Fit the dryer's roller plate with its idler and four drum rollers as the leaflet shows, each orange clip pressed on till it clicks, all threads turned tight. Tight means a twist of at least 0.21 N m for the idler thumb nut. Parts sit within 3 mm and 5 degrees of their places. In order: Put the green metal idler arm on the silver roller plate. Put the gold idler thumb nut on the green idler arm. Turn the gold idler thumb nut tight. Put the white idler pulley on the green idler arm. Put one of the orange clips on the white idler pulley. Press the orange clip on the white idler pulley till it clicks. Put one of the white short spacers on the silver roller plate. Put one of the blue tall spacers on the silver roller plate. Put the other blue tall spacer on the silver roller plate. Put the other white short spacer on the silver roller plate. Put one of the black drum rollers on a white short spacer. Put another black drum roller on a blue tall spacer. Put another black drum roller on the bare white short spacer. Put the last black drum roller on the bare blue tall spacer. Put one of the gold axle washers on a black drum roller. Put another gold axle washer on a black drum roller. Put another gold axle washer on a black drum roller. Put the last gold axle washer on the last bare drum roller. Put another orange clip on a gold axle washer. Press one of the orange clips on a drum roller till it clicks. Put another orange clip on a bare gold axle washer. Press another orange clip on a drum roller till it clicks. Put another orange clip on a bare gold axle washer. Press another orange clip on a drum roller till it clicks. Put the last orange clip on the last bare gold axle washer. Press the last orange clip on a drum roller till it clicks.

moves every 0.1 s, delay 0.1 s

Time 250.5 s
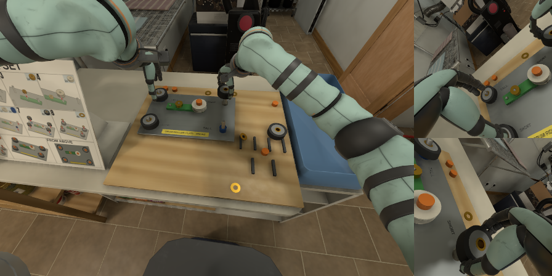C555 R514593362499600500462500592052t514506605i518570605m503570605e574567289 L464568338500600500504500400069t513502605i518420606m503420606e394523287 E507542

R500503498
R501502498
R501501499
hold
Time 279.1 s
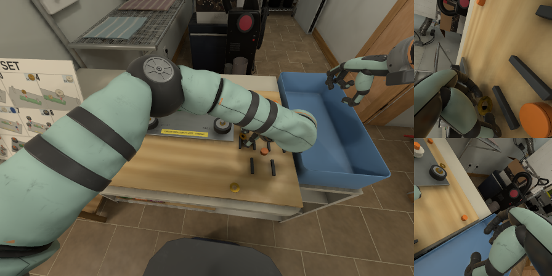C555 R575568323500600500479500598021t513516590i514563591m505537562e626531242 L526610324453588500503502400018t514482590i514440591m505463563e478540299 E507542

Lt500498500
Lt500497500i500505500
Lt500497500i500504500
Lt500497500i500504500
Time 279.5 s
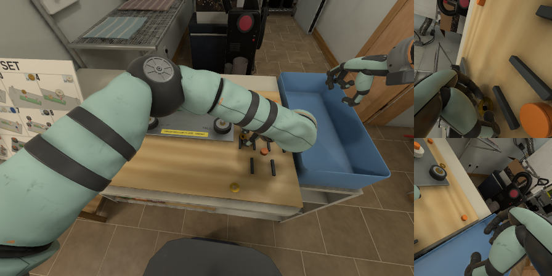C555 R575568323500600500479500598021t513516590i514563591m505537562e626531242 L526610324453588500503502400012t514479590i515445591m505463562e478540299 E507542

Lt500500499i500501500
Lt500498499i500503499m500500498
Li501503498m500500497
Lt501496499i501504498
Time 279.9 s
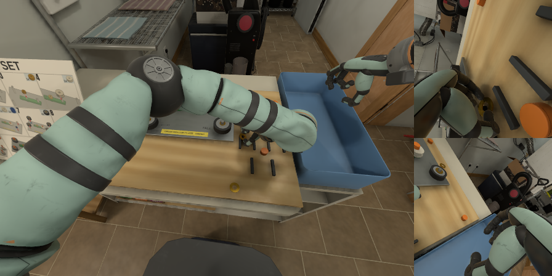C555 R575568323500600500479500598021t513516590i514563591m505537562e626531242 L526610324453588500503502400012t514479590i515446592m505463562e478540299 E507542

Lm500500497
Lm500500497
hold
Lm500500497
hold
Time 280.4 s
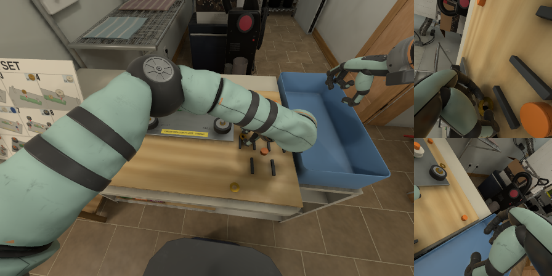C555 R575568323500600500479500598021t513516590i514563591m505537562e626531242 L526610324453588500503502400011t514478591i515446591m505463557e478540299 E507542

L499497500
L498494500500500499500m500499498
L498492499
L499490499500500499500
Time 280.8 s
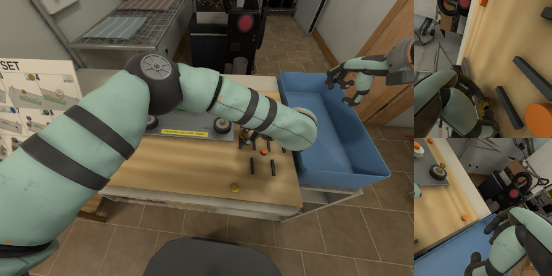C555 R575568323500600500479500598021t513516590i514563591m505537562e626531242 L525608324454589500503502400011t515478591i515446591m505463555e478539299 E507542

L497485499500500499500
L493480500500500498500
L484475504500500491500
L475471507500499483500
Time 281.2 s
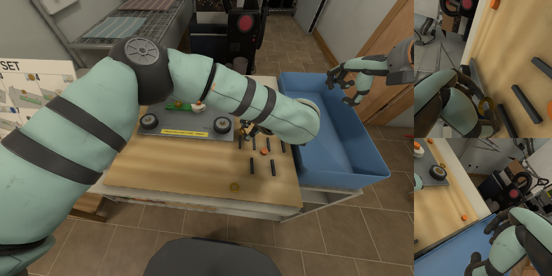C555 R575568322500600500479500598021t513516590i514563591m505537562e626531242 L524603324456590500503502400011t515478591i515446591m505462554e475534300 E507542

L469473509500499480500
L467478509500500480500
L473486507500500480500
L481493505500500482500e452514505
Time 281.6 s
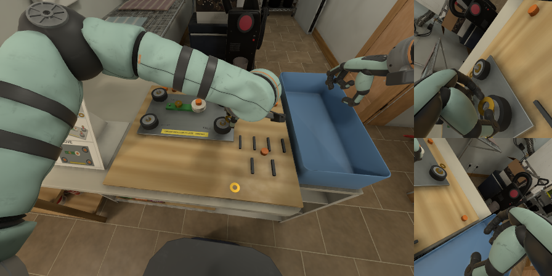C555 R575568322500600500479500598021t513516590i514563591m505537562e626531242 L514593328483598500504501400011t515478591i515446591m505462554e450527306 E507542

L490497502500500489500
hold
hold
L499498499
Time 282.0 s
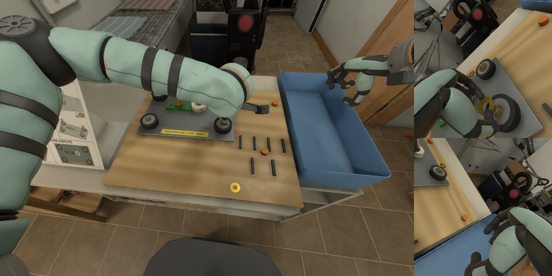C555 R575568322500600500479500598021t513516590i514563591m505537562e627531241 L509591330500600501504501400011t515478591i515446591m505462554e437530307 E507542

L499499499
L499506500
L499512500
L499510499
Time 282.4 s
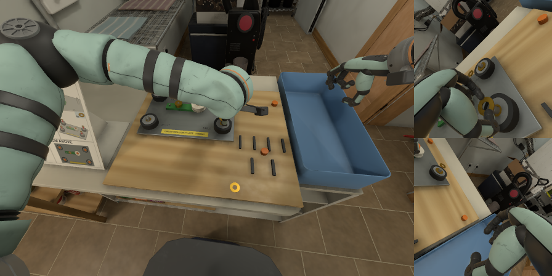C555 R575568322500600500479500598021t513516590i514563591m505537562e626531242 L509592330500600500504500400011t515478591i515446591m505462554e437531307 E507542

L499506499
L499503499
L499502499
hold
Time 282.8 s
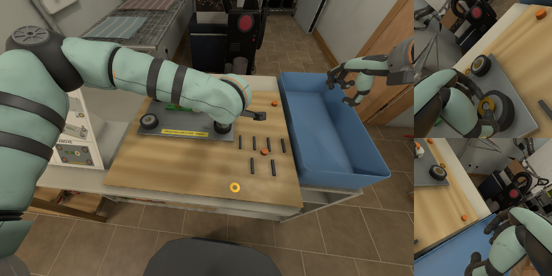C555 R575568322500600500479500598021t513516590i514563591m505537562e626531242 L509597330500600500504500400011t515478591i515446591m505462554e437533308 E507542

hold
Lt499497498
hold
L499499499
L499501499
